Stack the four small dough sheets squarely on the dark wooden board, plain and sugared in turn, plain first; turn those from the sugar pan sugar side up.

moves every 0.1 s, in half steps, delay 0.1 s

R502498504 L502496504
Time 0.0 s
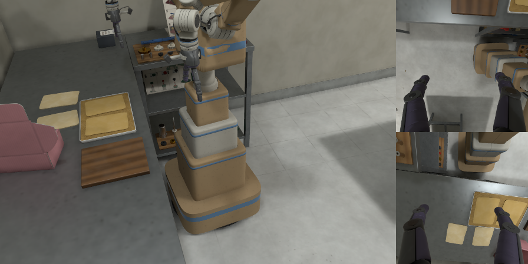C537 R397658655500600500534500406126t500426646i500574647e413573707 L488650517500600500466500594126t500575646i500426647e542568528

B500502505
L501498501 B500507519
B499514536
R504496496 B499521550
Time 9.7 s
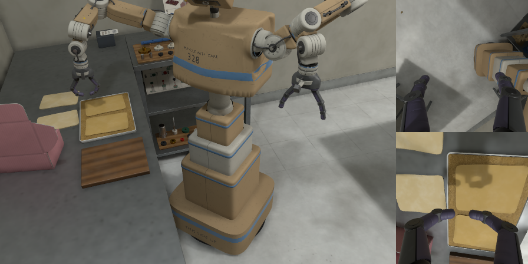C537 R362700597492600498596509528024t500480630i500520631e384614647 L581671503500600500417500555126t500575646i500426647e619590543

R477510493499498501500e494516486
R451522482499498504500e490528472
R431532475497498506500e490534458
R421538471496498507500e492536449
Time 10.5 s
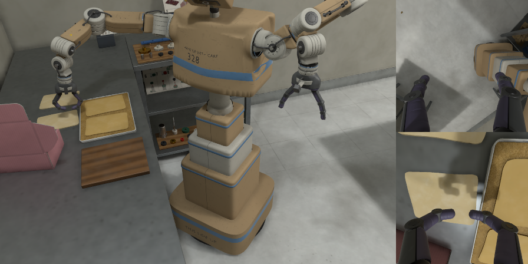C537 R339714589484599495594516529024t500480630i500520631e381627634 L581671503500600500417500555126t500575646i500426647e619590543

R493528499
R499508501
hold
hold
hold
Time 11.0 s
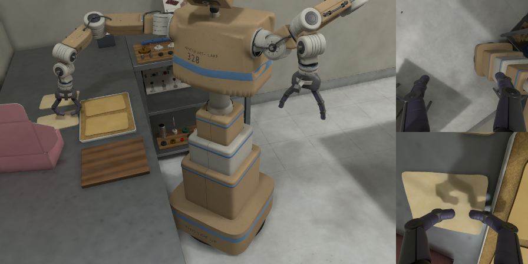C537 R337719588481598493593521529024t500480630i500520631e381631633 L581671503500600500417500555126t500575646i500426647e619590543

R501498501
R501500501
R501502501
R501502501
R501502501
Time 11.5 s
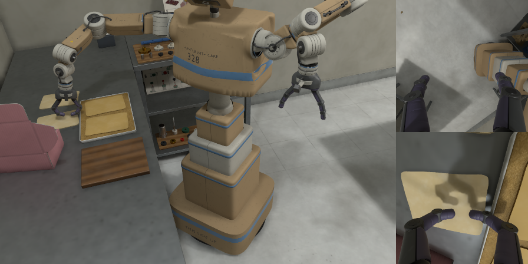C537 R337720588480598493593521529024t500480630i500520631e381631633 L581671503500600500417500555126t500575646i500426647e619590543

R501502501
hold
R501500501
R501502501
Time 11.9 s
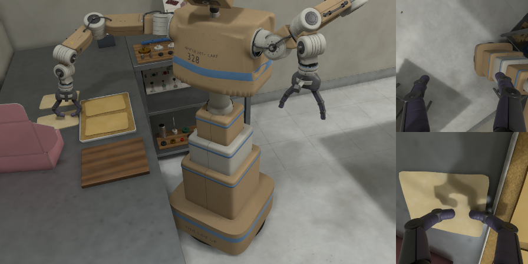C537 R337721588480598493593521529024t500480630i500520631e381632633 L581671503500600500417500555126t500575646i500426647e619590543

R503502503
R503502503
R501502501
R501496501
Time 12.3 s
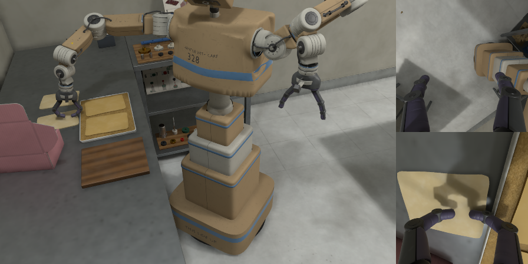C537 R337722588480598493593521529023t500480630i500520631e381632633 L581671503500600500417500555126t500575646i500426647e619590543

hold
hold
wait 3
R501498501
R500500500
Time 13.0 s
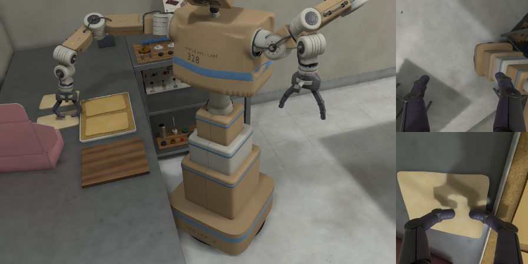C537 R337722588480598493593521529023t500480630i500520631e381632633 L581671503500600500417500555126t500575646i500426647e619590543

R490498496
R478496494
R474496493
R474498493
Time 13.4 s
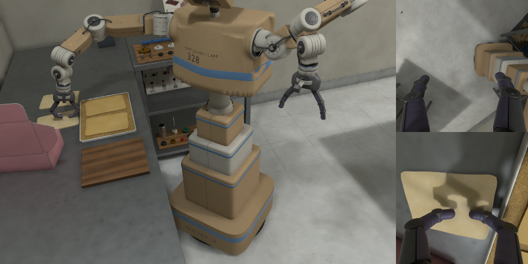C537 R333722587481598493593521529024t500480630i500520631e381633630 L581671503500600500417500555126t500575646i500426647e619590543

R474498493
R474496493
R473498494
R476496494e519534444
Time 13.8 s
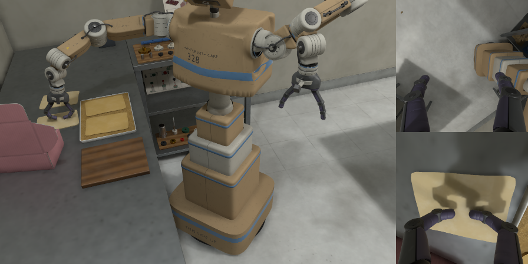C537 R327722585481598493593520529024t500480630i500520631e383636622 L581671503500600500417500555126t500575646i500426647e619590543

R487488496501500499500e522526449
R501482501503500497500e514508470
R524480509503500494500e499488504
R546486518504500490500e486472533
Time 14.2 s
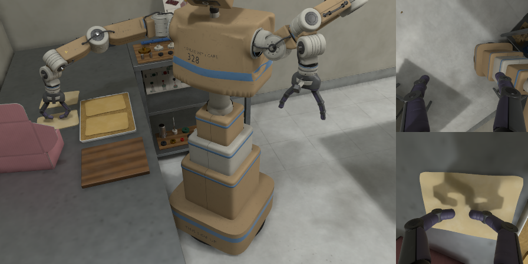C537 R325720584483598494594518530024t500480630i500520631e386640613 L581671503500600500417500555126t500575646i500426647e619590543

R555492520504500487500e482472540
R555500520504500487500e489486536
R535500513
hold
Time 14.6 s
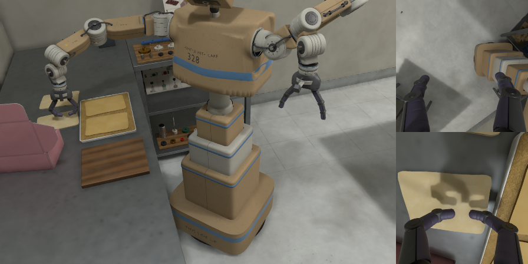C537 R336720588491600497595510530024t500480630i500520631e383635622 L581670503500600500417500555126t500575646i500426647e619590543

hold
hold
hold
R503498503
R504498504
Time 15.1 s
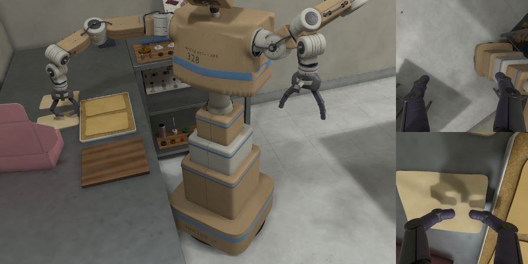C537 R336720588491600497595509530024t500480630i500520631e382634623 L581671503500600500417500555126t500575646i500426647e619590543

hold
hold
hold
R502506504498500511500
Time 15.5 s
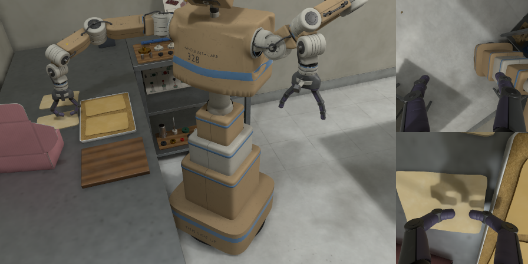C537 R337720588491600497595509530024t500480630i500520631e382634624 L581671503500600500417500555126t500575646i500426647e619590543

R502510504494500522500
R501508501494500516500
R500506500
R490504496
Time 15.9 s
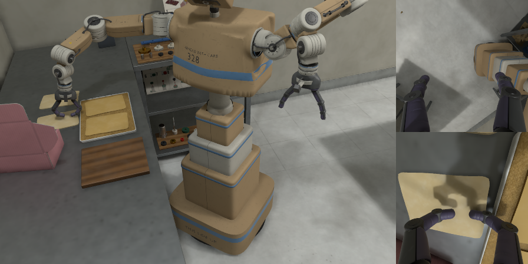C537 R336722588481598494593520530024t500480630i500520631e381634632 L581670503500600500417500555126t500575646i500426647e619590543

R480500492
R474496490
R473496491499500501500
R471496493
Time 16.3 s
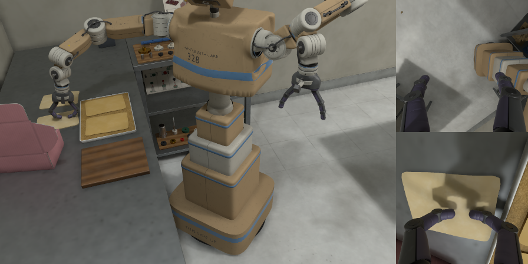C537 R332723587481598494593520530024t500480630i500520631e381636627 L581671503500600500417500555126t500575646i500426647e619590543

R473498494
R473500494500502500500
R474496493
R484486494500500500500
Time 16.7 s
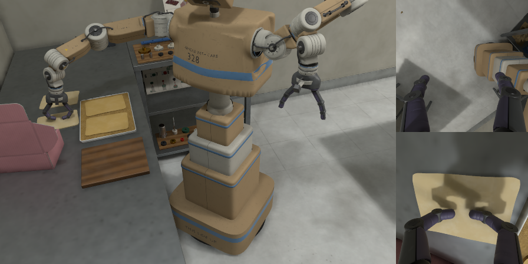C537 R326723585481598494594519529024t500480630i500520631e385640617 L581671503500600500417500555126t500575646i500426647e619590543

R499478499501498499500
R523480510503500494500
R545486519504502490500
R558494523505500486500
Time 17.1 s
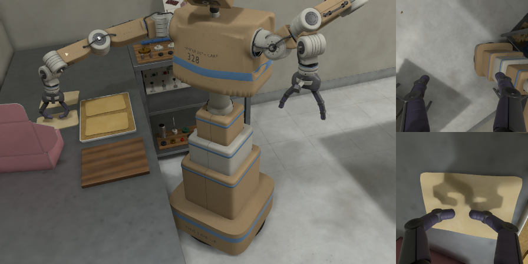C537 R325720585484599495594517530024t500480630i500520631e387641611 L581671503500600500417500555126t500575646i500426647e619590543

R558498520504500487500
R537500513502500491500
hold
R506498503
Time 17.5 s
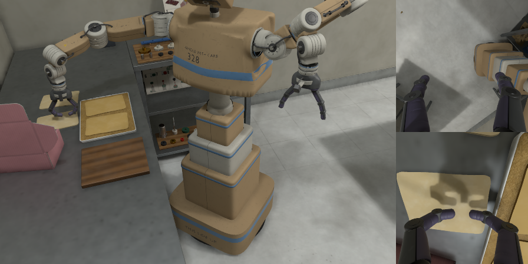C537 R335720588492600497595509530024t500480630i500520631e383637620 L581670503500600500417500555126t500575646i500426647e619590543

hold
R504500504499500501500
R506504505496500513500
R504504501493502523500
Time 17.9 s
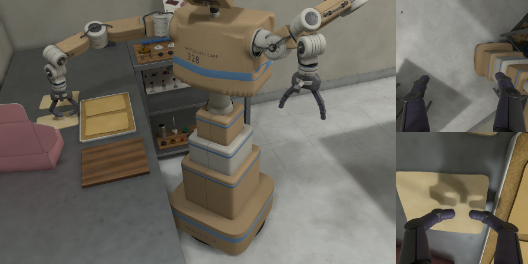C537 R335720588492600497595509530024t500480630i500520631e383637621 L581671503500600500417500555126t500575646i500426647e619590543

R501498499494502519500
R503498500496500507500
hold
hold
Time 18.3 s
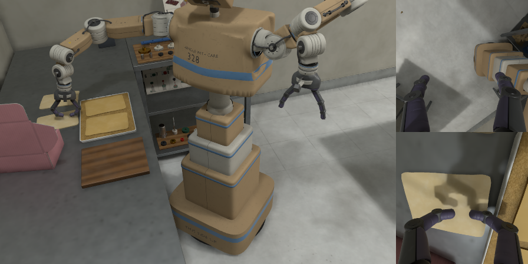C537 R335721588480598494594521529024t500480630i500520631e380637632 L581670503500600500417500555126t500575646i500426647e619590543

hold
R501498501
R501500501
R503502503
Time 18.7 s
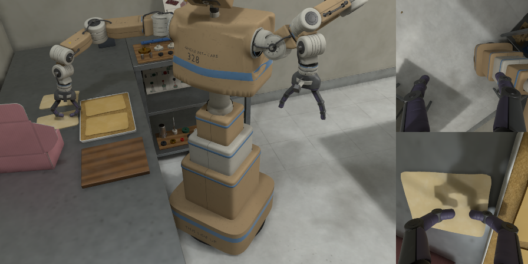C537 R335721587480598494594521529024t500480630i500520631e380637632 L581671503500600500417500555126t500575646i500426647e619590543

R503502503
R501502501
R501502501
R501502501
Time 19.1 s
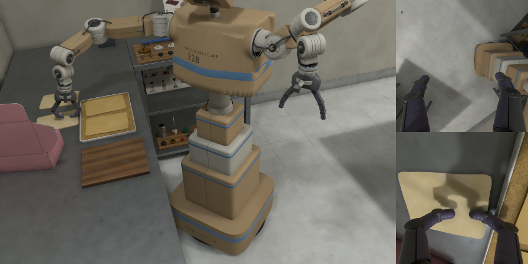C537 R336722588480598494594520529024t500480630i500520631e380637632 L581671503500600500417500555126t500575646i500426647e619590543

R501502501
hold
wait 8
R500498500
R489498498
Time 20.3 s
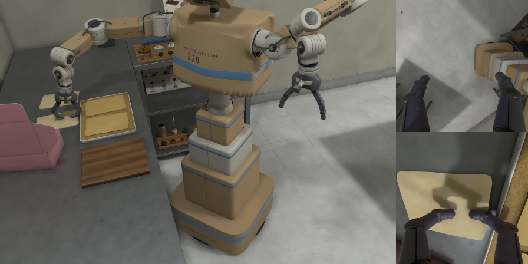C537 R336723588481598494594520529023t500480630i500520630e380638632 L581671503500600500417500555126t500575646i500426647e619590543

R478498494500500503500
R473498491
R471498493499500504500i500501501
R471498493
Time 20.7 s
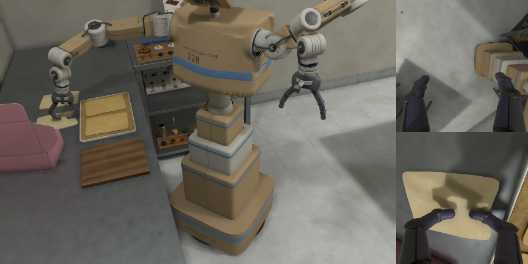C537 R331723586480598494593521529023t500480630i500520630e381638627 L581671503500600500417500555126t500575646i500426647e619590543

R471498493
R470500491
R473498494500500503500
R483490495
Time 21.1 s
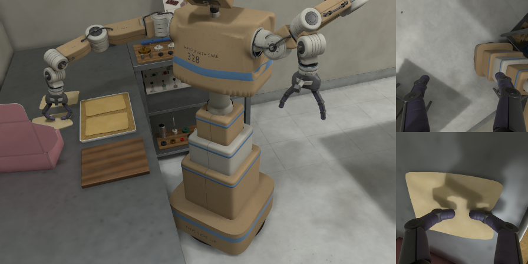C537 R325723584479598493593522528023t500480630i500520630e385641616 L581671503500600500417500555126t500575646i500426647e619590543

R497484500500500500500
R526482510502502491500
R553486519505502486500
R566494523505500483500i500499499
